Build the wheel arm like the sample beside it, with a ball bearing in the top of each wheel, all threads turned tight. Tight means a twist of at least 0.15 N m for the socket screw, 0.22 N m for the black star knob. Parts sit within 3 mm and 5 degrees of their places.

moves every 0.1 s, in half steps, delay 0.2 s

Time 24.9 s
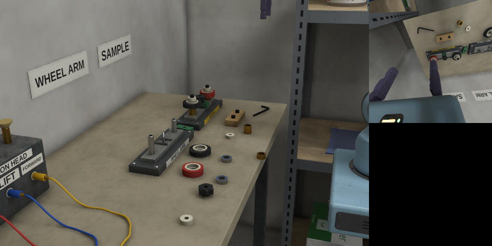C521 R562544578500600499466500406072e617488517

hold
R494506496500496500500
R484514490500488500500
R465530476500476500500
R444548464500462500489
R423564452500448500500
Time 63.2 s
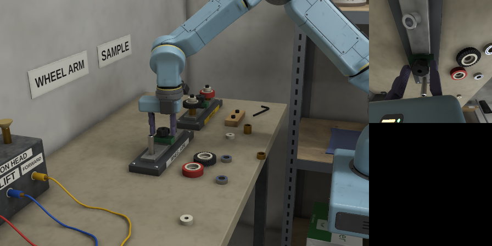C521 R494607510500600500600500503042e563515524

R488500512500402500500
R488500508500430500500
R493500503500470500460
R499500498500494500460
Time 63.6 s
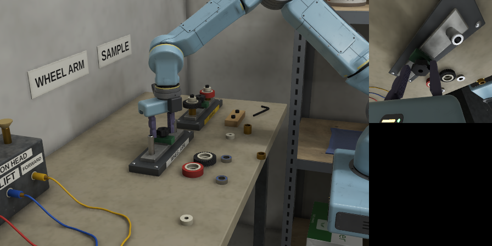C521 R492607513500600500576500565042e562518530

R499500498500500500460
hold
hold
hold
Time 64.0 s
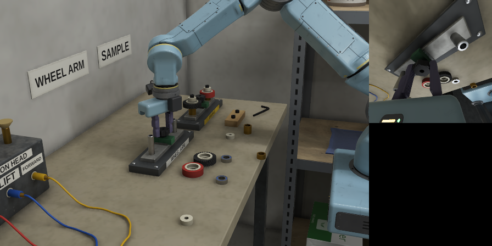C521 R491607513500600500574500567032e562518530

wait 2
R504500494500546500500
R507500490500590500500
R505500487500602500500
R502500486500602500500e500490471
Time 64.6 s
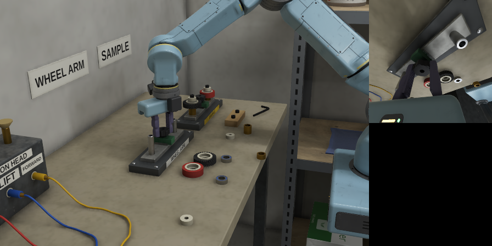C521 R492607512500600500588500547031e562517527

R500500485500606500500
R498500486500606500500
R493500485500606500500
R490500487500608500500
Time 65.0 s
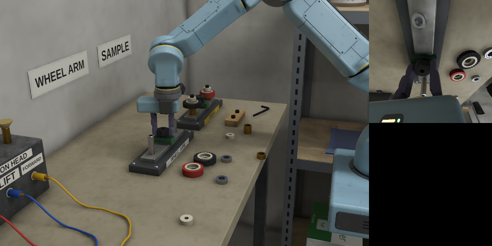C521 R492607509500600500596500470031e562515520

R489500490498612501500
R488500492498612501500
R485500496500614500500
R484500499500614500500
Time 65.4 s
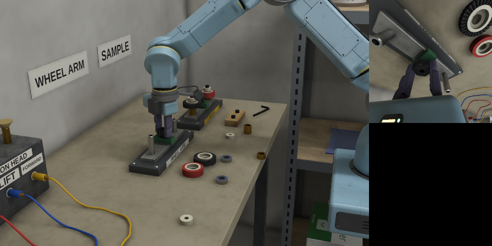C521 R491607507500600500552500414031e561515514

R486500502500614500500
R485500505500614500500
R488500508498614501500
R490500511498614501500
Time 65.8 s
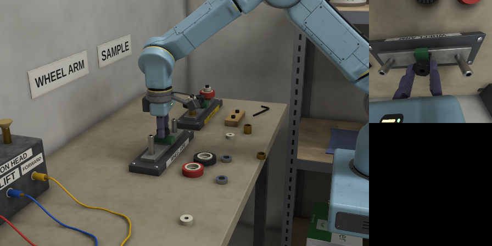C521 R487607506500600500458500409031e558516504

R493500514498614501500
R496500515498616501500
R499500516498616501500
R503500516500616500500
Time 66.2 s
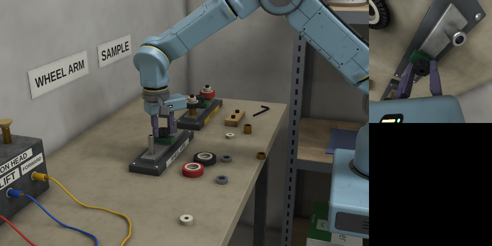C521 R485607509500600500404500473031e556518497

R505500515500614500500
R508500514500614500500
R511500510500614500500
R513500509500612500500
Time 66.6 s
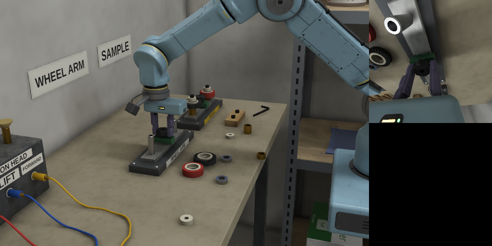C521 R485607512500600500418500558031e555520490

R511500506500592500500
R507500501500548500500
R502500499500512500512
hold
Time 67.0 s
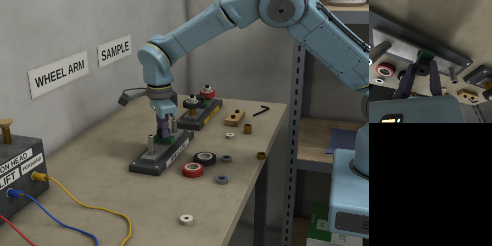C521 R487607514500600500478500597031e555521484

hold
hold
R497500499500478500500
R489500501500432500500
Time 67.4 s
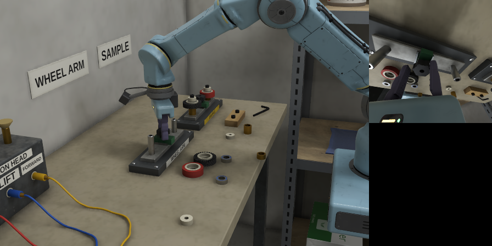C521 R487607514500600500479500598043e555521484

R482500499500396500500
R483500492500386500500
R489500485500386500500
R492498482500386500500
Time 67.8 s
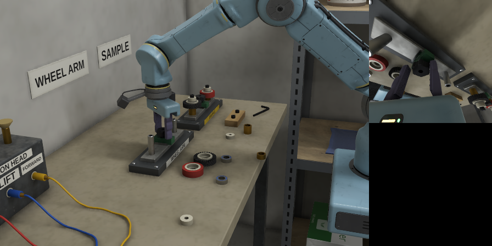C521 R485608513500600500431500572043e555520491

R496498482500388500500
R500500480500386500500
R504502480502386499500
R510500482502386499500
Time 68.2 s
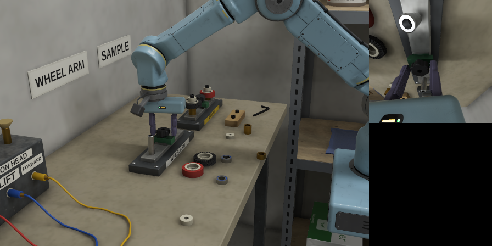C521 R484607509500600499400500494043e556519497

R512500483500384500500
R517500488500384500500
R518500492500384500500
R520500495500386500500
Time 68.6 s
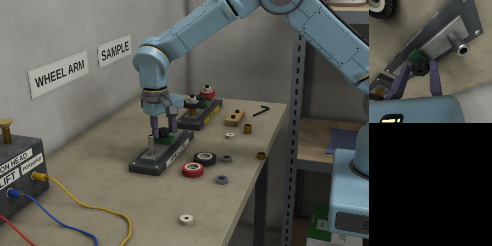C521 R486607506500600500441500419043e558517503

R520500500500388500500
R519500502502386499500
R519500507502386499500
R517500512500388500500
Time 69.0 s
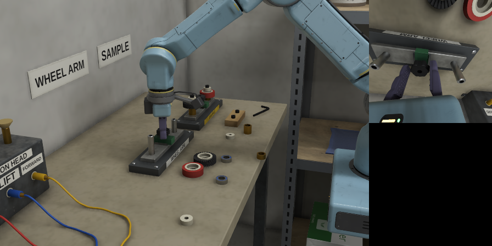C521 R490607505501600500524500403043e560515511

R514500516500392500500
R510500517500392500500
R506500517500392500500
R502500519500394500500
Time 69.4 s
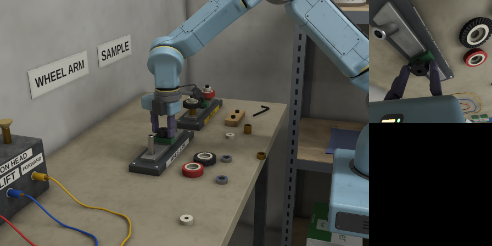C521 R493607508500600501589500454043e562514519

R498502519500396500500
R491500515500398500500
R488500512500400500500e493522538
R490500507500430500500e493518527
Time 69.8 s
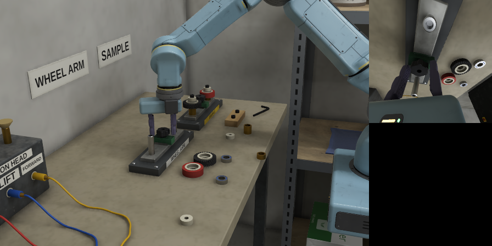C521 R494607511500600500598500522043e563516526

R493500503500472500460
R497500499500494500460
R499502498500500500460
R500500500500502500465
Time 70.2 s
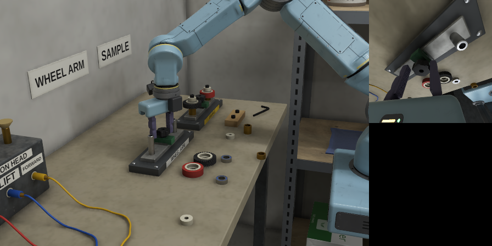C521 R491607513500600500574500567040e562519531

hold
hold
hold
hold
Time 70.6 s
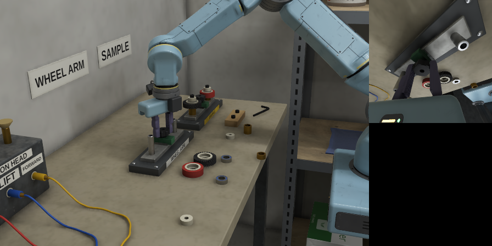C521 R491607513500600500574500567031e562519531

R504500494500544500500
R507500490500588500500
R505500487500602500500
R502500486500602500500
R500500485500606500500
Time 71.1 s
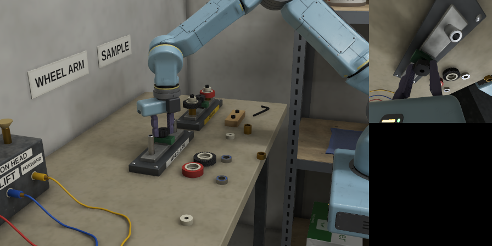C521 R492607511500600500595500531031e562517526

R498500486500608500500
R493500485500610500500
R492500488500608500500
R489500490498608501500
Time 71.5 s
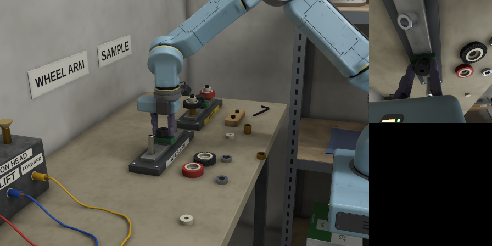C521 R492607508500600500588500452031e561515518

R488500492498610501500
R487500495500610500500
R486500498500610500500
R485500500500610500500
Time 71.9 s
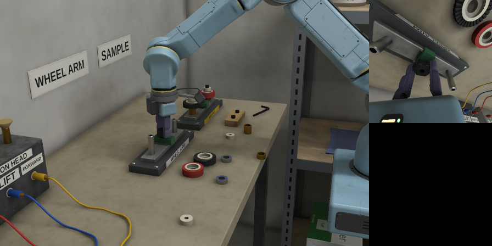C521 R490607506500600500525500403031e560515510

R486500504500608500500
R488500508500608500500
R489500509500610500500
R492500512498608501500
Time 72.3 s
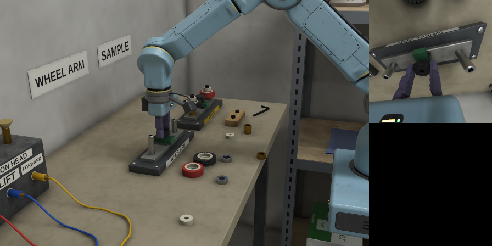C521 R487607506501600500454500411031e558516504

R493500514498610501500
R498500514500608500500
R500500515500606500500
R501500513500594500500
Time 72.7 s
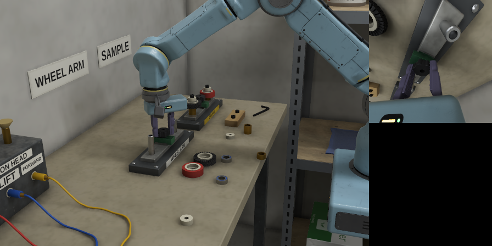C521 R485608509500600500403500475031e556518498

R504500509500574500500
R503500507500546500500
R502500504500518500500
hold
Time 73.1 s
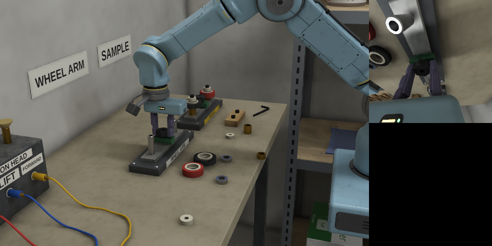C521 R485608511500600500409500541031e555519493

hold
R505500498
R509500496500508500500
R512500497500528500500
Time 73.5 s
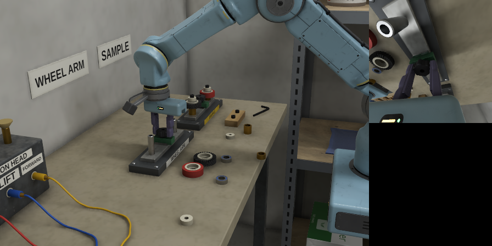C521 R485608511500600500412500548031e556519492

R513500499500550500500
R513500499500556500500
R513500499500552500500
R511500495500534500500
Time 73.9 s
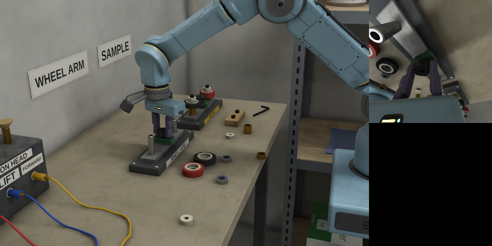C521 R486608512500600500428500569031e556520490

hold
R510500493499508498500
hold
R508500494499506498511
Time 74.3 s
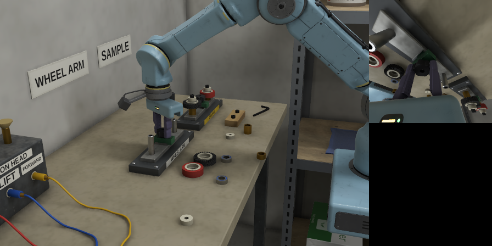C521 R486608513499600500437499578031e556520488

R505500498
R504500500
R501500502
R501500502
